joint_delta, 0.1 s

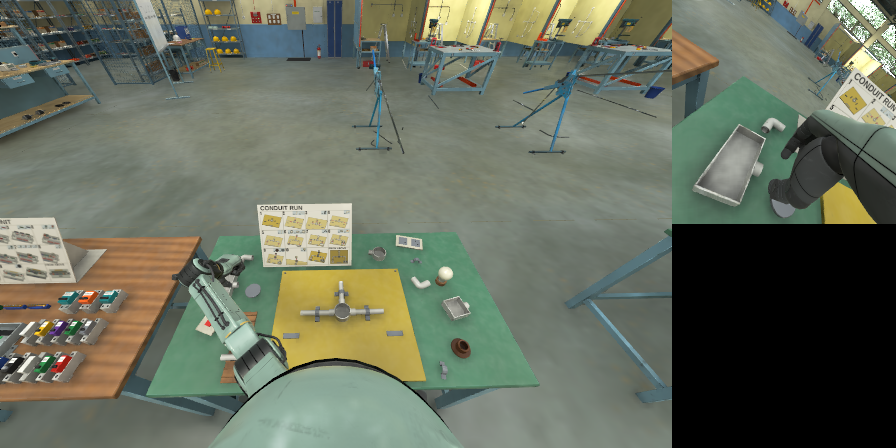R joints -46 30 71 -29 -78 53, 603 423 88, 0 0 -100, 99 -12 0, 22, tips 20 27 148, 20 85 150, 8 52 89, -13 48 79. Torso joints 780. Base. Head 0 45. Camera 108 0 891, 71 0 -70, 0 -100 0

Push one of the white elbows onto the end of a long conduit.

R500499502501498499499t500500500i500499500m500500500r500500500 B546500500
